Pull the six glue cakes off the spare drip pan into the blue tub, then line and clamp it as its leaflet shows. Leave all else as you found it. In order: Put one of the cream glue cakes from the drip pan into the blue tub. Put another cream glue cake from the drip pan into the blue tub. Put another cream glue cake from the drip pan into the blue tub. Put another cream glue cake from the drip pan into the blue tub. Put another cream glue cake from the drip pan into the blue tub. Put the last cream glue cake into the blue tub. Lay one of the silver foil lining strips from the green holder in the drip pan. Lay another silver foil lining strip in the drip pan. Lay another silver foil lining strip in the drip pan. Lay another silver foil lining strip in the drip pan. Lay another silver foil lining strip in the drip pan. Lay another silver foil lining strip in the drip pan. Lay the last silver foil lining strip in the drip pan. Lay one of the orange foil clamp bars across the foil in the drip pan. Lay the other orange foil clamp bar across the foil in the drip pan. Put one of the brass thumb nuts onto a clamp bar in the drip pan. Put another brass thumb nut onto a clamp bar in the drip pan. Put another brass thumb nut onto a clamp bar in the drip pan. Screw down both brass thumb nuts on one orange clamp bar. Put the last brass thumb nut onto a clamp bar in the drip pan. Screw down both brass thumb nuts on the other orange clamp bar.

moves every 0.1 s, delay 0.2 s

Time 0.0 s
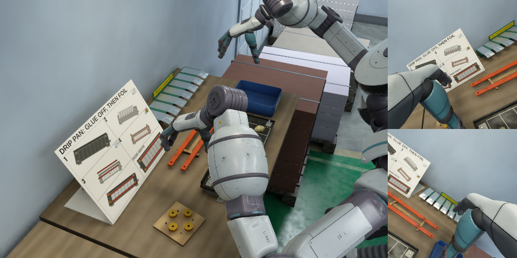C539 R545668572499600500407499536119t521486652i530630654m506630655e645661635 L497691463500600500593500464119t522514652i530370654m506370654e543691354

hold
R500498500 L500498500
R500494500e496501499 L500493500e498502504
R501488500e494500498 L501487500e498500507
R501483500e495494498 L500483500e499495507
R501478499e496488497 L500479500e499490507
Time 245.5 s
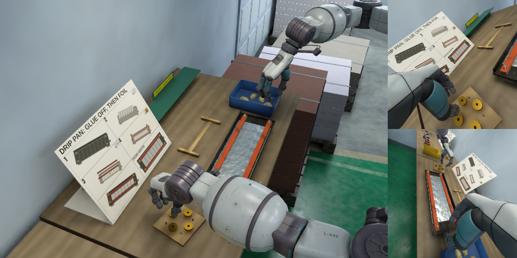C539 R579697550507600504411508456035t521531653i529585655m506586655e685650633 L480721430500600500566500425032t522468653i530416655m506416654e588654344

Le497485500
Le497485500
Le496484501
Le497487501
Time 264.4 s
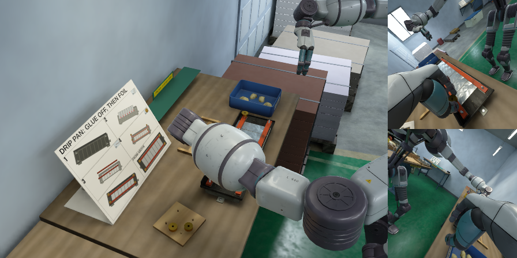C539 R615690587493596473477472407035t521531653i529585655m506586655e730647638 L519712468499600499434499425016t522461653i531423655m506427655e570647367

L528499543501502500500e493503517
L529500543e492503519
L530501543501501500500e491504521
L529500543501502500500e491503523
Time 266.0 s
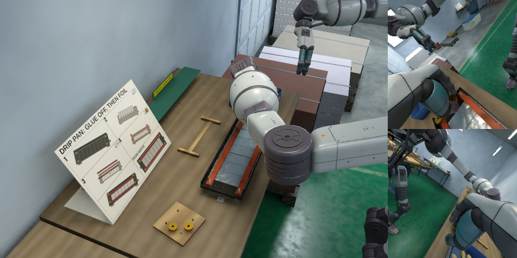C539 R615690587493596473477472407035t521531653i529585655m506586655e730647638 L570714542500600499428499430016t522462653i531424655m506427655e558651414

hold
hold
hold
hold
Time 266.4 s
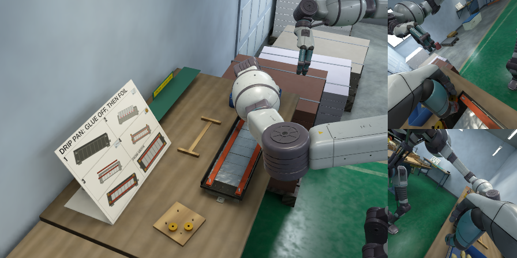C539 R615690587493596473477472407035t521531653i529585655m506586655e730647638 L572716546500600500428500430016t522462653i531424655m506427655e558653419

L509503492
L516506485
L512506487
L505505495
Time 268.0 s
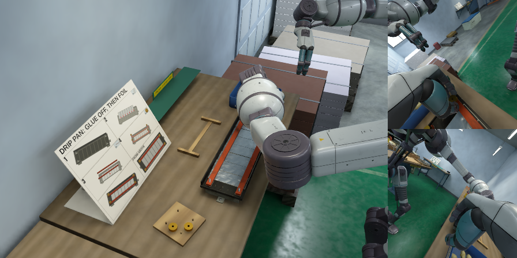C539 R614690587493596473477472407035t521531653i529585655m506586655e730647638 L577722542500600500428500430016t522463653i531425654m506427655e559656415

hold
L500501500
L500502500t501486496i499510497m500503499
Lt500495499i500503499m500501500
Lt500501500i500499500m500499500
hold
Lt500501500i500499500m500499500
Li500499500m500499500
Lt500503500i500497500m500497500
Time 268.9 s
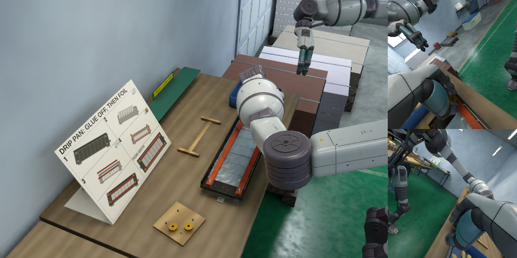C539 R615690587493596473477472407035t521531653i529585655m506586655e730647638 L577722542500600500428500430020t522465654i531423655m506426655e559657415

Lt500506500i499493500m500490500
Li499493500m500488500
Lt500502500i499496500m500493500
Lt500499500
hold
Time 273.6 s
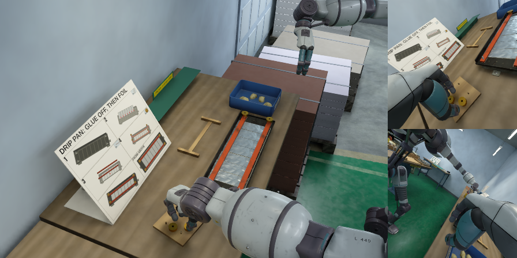C539 R615690587493596473477472407035t521531653i529585655m506586655e730647638 L492721418500600500559500419033t522469654i530415655m506416655e596641333

hold
hold
L506507503
L511514506
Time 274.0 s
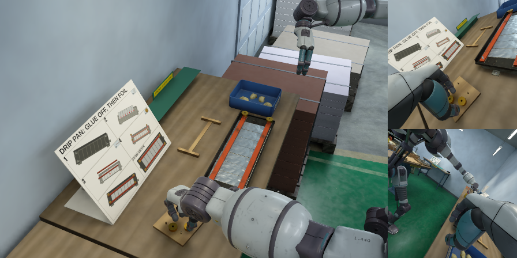C539 R614690587493596473477472407035t521531653i529585655m506586655e730647638 L493722418500600500559500419033t522469654i530415655m506416655e596641333

L509516505e500499500
L504513502
L501512500
L501513500
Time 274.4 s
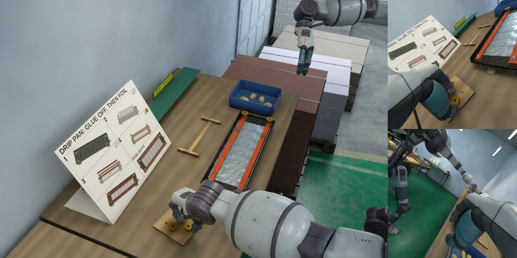C539 R615690587493596473477472407035t521531653i529585655m506586655e730647638 L496727420500600500559500419033t522469654i530415655m506416655e596641333

L500507500
hold
L500500500
Lt500497500i500502500m500502500
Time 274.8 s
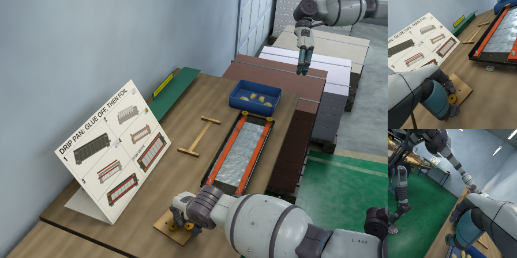C539 R615690587493596473477472407035t521531653i529585655m506586655e730647638 L496731420500600500559500419033t522469654i530415655m506416655e596642333

Lt500494500i500505500m500506500
Lt500494500i500505500
Lt500494500i500505500m500506500
Lt500494500i500506500m500506500
Lt500499500i500501500m500506500
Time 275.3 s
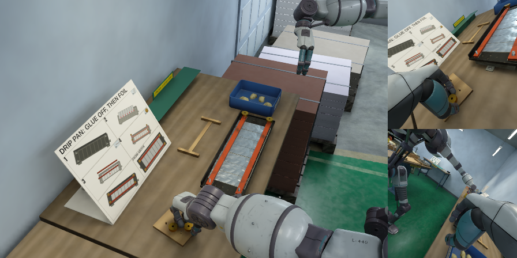C539 R615690587493596473477472407035t521531653i529585655m506586655e730647638 L496731420500600500559500419024t522464654i530419655m506421655e596642333

Lt500495498i500503499m500501499
Lt501487496i500507497m500502498
Lt501481494i500511496m500503497
Lt501486496i499509497
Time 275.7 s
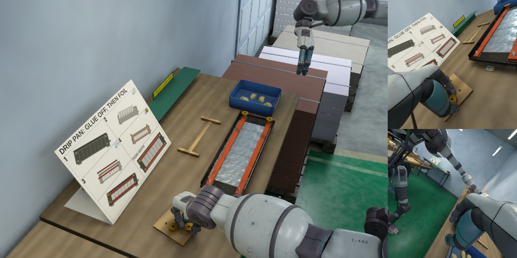C539 R615690587493596473477472407035t521531653i529585655m506586655e730647638 L496731420500600500559500419020t522463654i530421655m506424655e596642333

hold
hold
R482506491 L500487502t501486497i500510498
R464512482 L501473506500502500500t501486496m501504499
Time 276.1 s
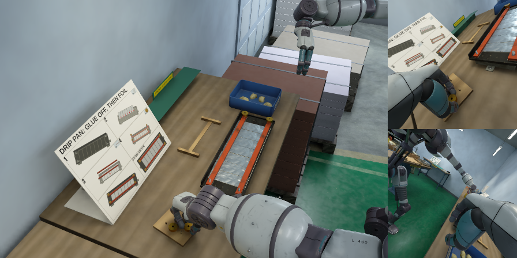C539 R615690587493596473477472407035t521531653i529585655m506586655e730647638 L496731420500600500559500419018t521461653i530421654m505424654e596642333

R456516478 L503464514500506500500t502485496i500511497m501505499
R456515478e455515496 L505463521500509500500t502483495i500512496
R457514478 L506469522500512500500t502482495i499513496m500506498
R458514479 L506480520500515500500i499512496
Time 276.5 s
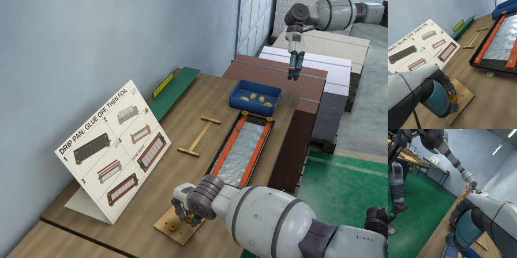C539 R603695581494596473477472407035t521531653i529585655m506586655e717653637 L497721423500600500556500417018t521461653i530421655m506423654e596640333

R458515478 L505492517500517499500
R457514478e457512488 L503498515500517499500
R456514478e457510487 L503501515500518499500
R457514478e457510485 L503500515500518500500e486502515
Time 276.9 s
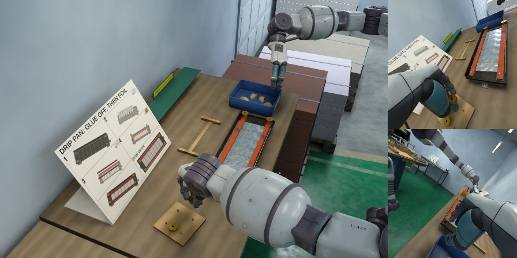C539 R584701572494596472477472407035t521531653i529585655m506586655e697660634 L500712432499600500537500407018t521461653i530421655m505424655e593640336

R458515478e458511483 L504501515500518500500
R457514479e458509481 L504499514500517500500
R457515479e459509479 L505501515500517499500
R460513480e462507479 L503500515500518499500
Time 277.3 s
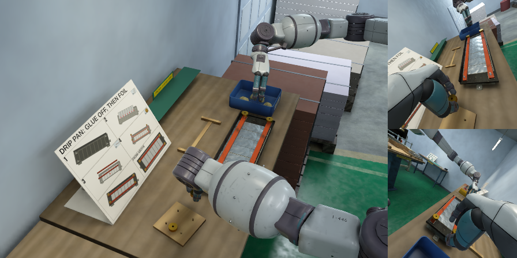C539 R565707563494596472477472407035t521531653i529585655m506586655e678664627 L501712438499600500510500401018t521461653i530421655m505424655e587641342

R475509487 L503500514500518499500
L504501515500518500500
L505500515499518500500
L505499515499517500500
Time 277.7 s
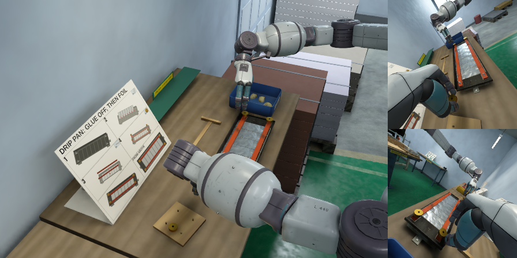C539 R550712555495596472477472407035t521531653i529585655m506586655e663667619 L503713444500600501483501401018t521461653i530421655m505424655e581644350

L504499516500517500500
L503501515500518500500e485499523
L503502514499518499500e486500524
L504500515499517499500e487502524
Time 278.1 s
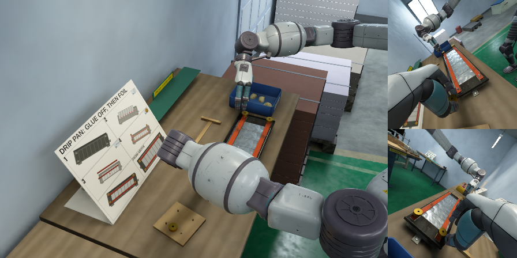C539 R550712555493596473477472407035t521531653i529585655m506586655e663667619 L505712451499600501458500409018t521461653i530421655m505424655e575646359

R500500500 L505502516499517500500e487502524
L505502517499515500500
L505506520499510500500
L506509523
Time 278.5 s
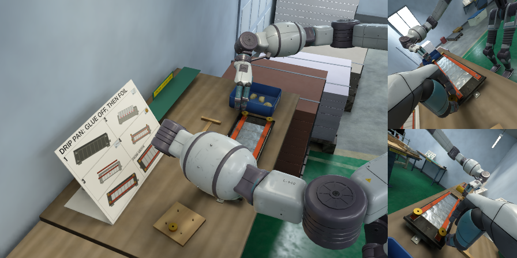C539 R549712555493596473477472407035t521531653i529585655m506586655e663667619 L507713457500600501435500424018t521461653i530421655m505424655e569646369

L504507515500501500500
hold
hold
L501500500
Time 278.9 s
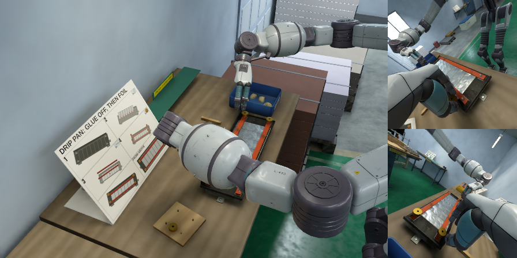C539 R549712555493596473477472407035t521531653i529585655m506586655e663667619 L509716466500600500428500430018t521461653i530421655m505424655e566648375

hold
hold
hold
hold
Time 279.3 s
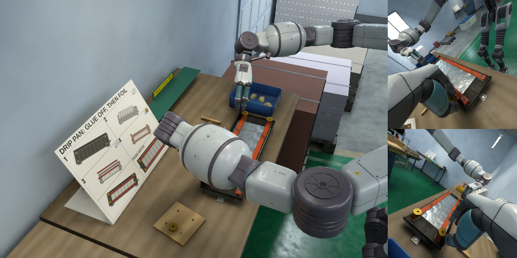C539 R549712555493596473477472407035t521531653i529585655m506586655e663667619 L509716466500600500428500430018t521461653i530421655m505424655e567648375

L508503491
L514506484
L511507487
L504505496
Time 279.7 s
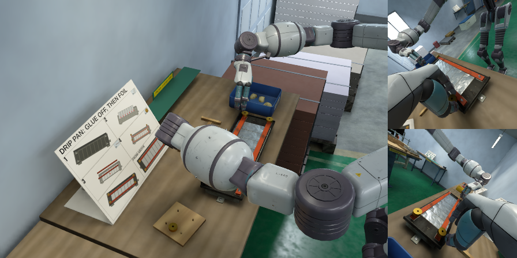C539 R549712555493596473477472407035t521531653i529585655m506586655e663667619 L511717463500600500428500430018t521461653i530421655m505424655e567649374

L500505501
L500505503e499498502
L501503502
L501502501
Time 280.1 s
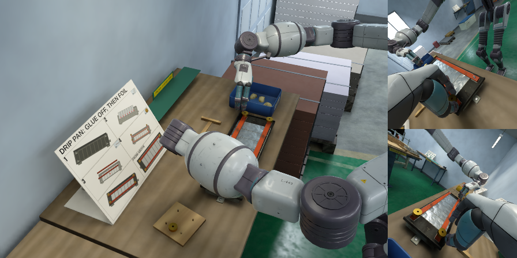C539 R549712555493596473477472407035t521531653i529585655m506586655e663667619 L513719461500600500429500430018t521461653i530421655m505424655e569650370

L502502502
L501503502
L500504501
L499505500
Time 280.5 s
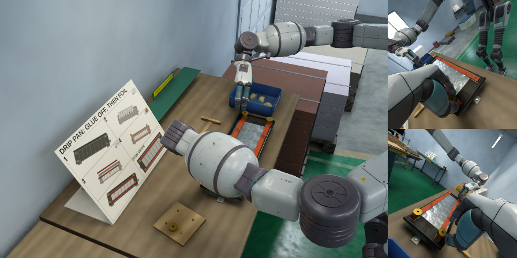C539 R550712555493596473477472407035t521531653i529585655m506586655e663667619 L513720462500600500429500430018t521461653i530422655m505424654e569649370

hold
hold
hold
L500502500
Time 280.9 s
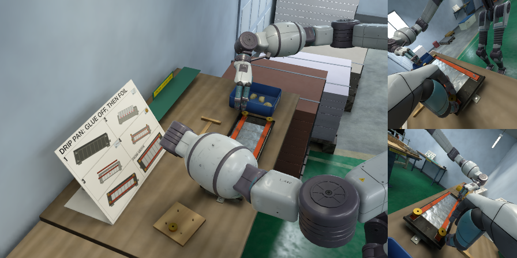C539 R549712555493596473477472407035t521531653i529585655m506586655e663667619 L513721462500600500429500430018t522461654i530422655m505425654e569650371

L500504500
hold
hold
R500504500 L500500501t501491498i500506499m500502499
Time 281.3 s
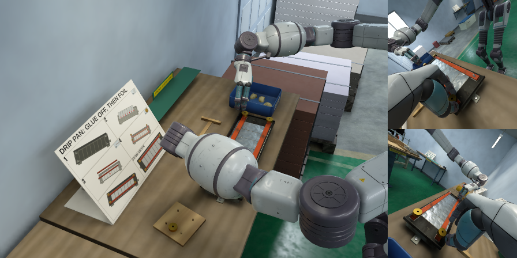C539 R550712555493596473477472407035t521531653i529585655m506586655e663667619 L513722462500600500429500430018t522461654i530422654m505425654e569650371

R500508499 L500499500500500499500t501500500i500500501m500501500
R501509499 L500496498503497497500t500501500i500499500m500499500
R501508499 L499493496507493494500
L497490496509491492500t500500499i500499499m500499499
L495490499510491492500t500501500i500499500m500499500
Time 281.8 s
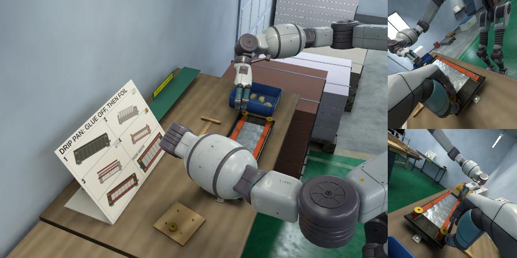C539 R550715555493596473477472407035t521531653i529585655m506586655e663668619 L513721462502600502430502429021t522464654i530421655m505424655e569650370

L492492503510491492500t500505500i500495500m500494500
L491494505510491493500t500506500i500493500m500492501
L494497504506494495500i500495500
L497500501i500498500
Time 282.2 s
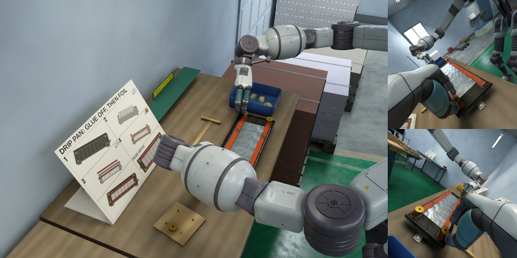C539 R550716554493596473477472407035t521531653i529585655m506586655e663669619 L511717462512598517441521422024t522465654i530419655m505422654e571653368

R500500500 Lt500501500i500501500
hold
L500500500
hold
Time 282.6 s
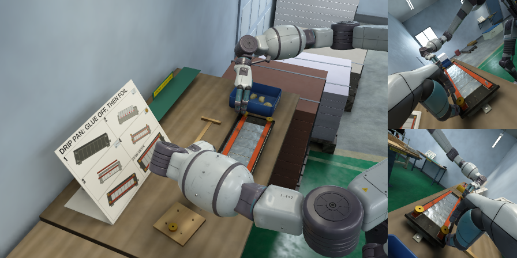C539 R550716555493596473477472407035t521531653i529585655m506586655e663669619 L510716463516596523447527420034t522469653i530414655m505416655e571655368

hold
R509506498 L505497512e499496501
R517511495 L512496523e498497502
R515509490 L519504526e501502500
R509503484 L523513519e504506496
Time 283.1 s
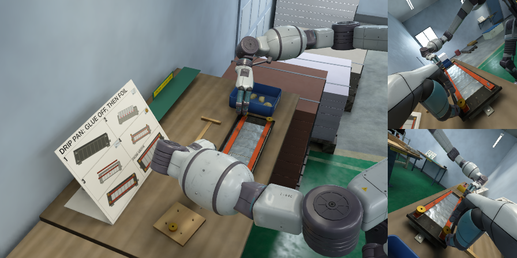C539 R552718554494596473477472407035t521531653i529585655m506586655e664669619 L511716466516596523447527420034t522470653i530415655m505416655e571654368

R503500479 L521512500501500500500e509503486
R498501478t500502500 L515508482
R491500480 L502501474t500501500
R485501485t496506499 L491501475t501504501
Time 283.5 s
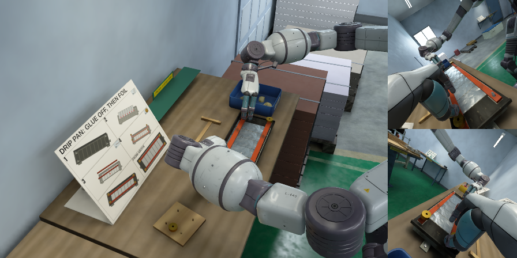C539 R556719547493596473477472407039t523526654i529585655m506586655e667671620 L520719471515596522446527420031t521467653i530415655m505415655e572655366

R481501494t494506499 L479501485t500509501
R479499504t492504499 L473500497t497510501
R485493516t492500500 L480494513t494510501e489497518
R495488526t494497500e501489506 L492488523t492507501e490494515
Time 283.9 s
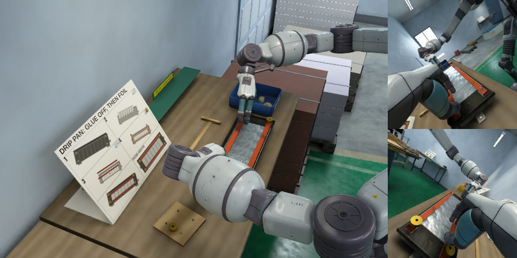C539 R551718542493596473477472407030t525535653i529585655m506586655e662672617 L517719463515596523447528420030t527466653i530415655m505415655e575655362

R510497527t499496501 L508496525t493502500e496499507
R521510521t502496501 L521510518t498498500e502505498
R521512502 L522511500t501495500
R513507486t505495501 L516506482t505496500
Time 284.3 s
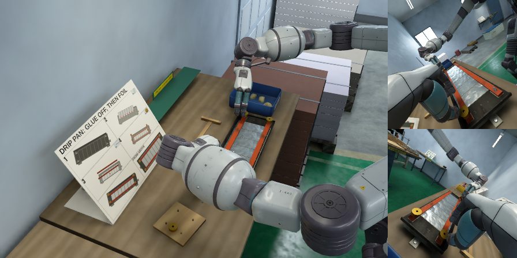C539 R551717552493596473477472407032t517534653i529585655m506586655e662669618 L515717472516596523447528420038t518474653i530415655m505415655e571655369

R504501478t502499500 L502502473t506498500
R499500477 L490502474t505503501
R492501480t500506499 L479501484t503508502
R484501486t498507499 L474498497t498511502e491498515
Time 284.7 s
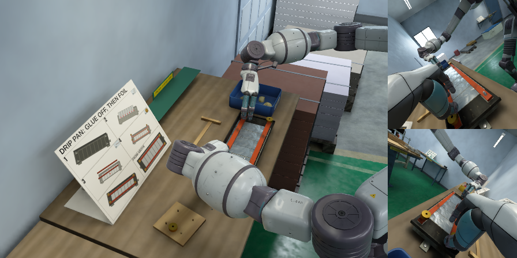C539 R556719547493596473477472407040t523525654i529585655m506586655e667671620 L521719466515596523446527420024t523460651i530415655m505415655e575655362

R479501494t496506499 L480493512t494511501e489495518
R479500504t494503499 L490488522t490509501
R487492516t493499500 L507500524t491505500
R497486525t495496500e501489505 L519511519t496499500
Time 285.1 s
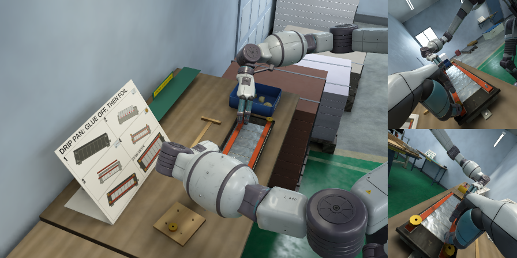C539 R550719542494596473477472407030t525536653i529585655m506586655e662672617 L513717466516596523447528420035t525471654i530415655m505415655e572655366

R511497526t497494501 L523510501t500495499
R521512520t500494501 L519507483t504496500
R519514503t502495501 L505504474t507499501
R513511487t505488503 L490501474t507504502
